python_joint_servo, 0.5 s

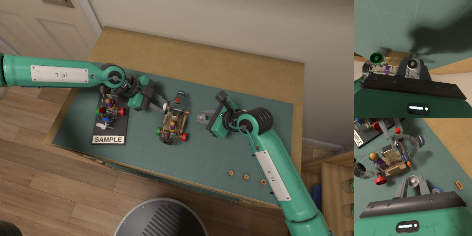R joints 47 9 -60 85 -110 66 142, 564 154 54, -4 69 -72, 100 6 1, 29. L joints 78 73 -109 109 -60 29 -62, 520 300 45, 25 -65 -71, 93 36 0, 29. Torso joints 704. Base. Camera 306 61 700, 29 24 -93, 58 -82 -3
right.servo_j([0.824, 0.163, -1.048, 1.487, -1.919, 1.146, 2.484])
right.gripper.move(0.029)
left.servo_j([1.361, 1.277, -1.897, 1.897, -1.054, 0.514, -1.080])
left.gripper.move(0.029)
torso.move(0.704)
base.move(0.000, 0.000, 0.000)

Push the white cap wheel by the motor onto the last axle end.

right.servo_j([1.037, 0.028, -1.149, 1.230, -1.730, 1.462, 2.033])
right.gripper.move(0.019)
left.servo_j([1.362, 1.278, -1.898, 1.899, -1.055, 0.514, -1.079])
left.gripper.move(0.000)
